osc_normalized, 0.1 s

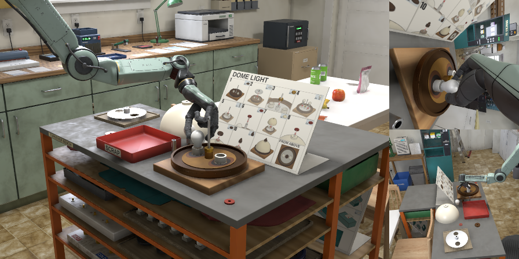R 637 -106 112, -40 -46 -79, 76 -65 0, 28, tips 19 24 149, 20 89 150, 8 52 90, -14 48 80. Base. Camera 147 -1456 606, 32 90 -31, 94 -34 -1

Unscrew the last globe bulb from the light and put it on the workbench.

[0.000, 0.000, 0.000, 0.000, 0.000, 0.000, 0.55, 0.004, -0.010, -0.003, 0.002, 0.006, -0.003, 0.000, -0.001, -0.009, 0.000, 0.000, 0.000, 0.000, 0.000, 0.000]
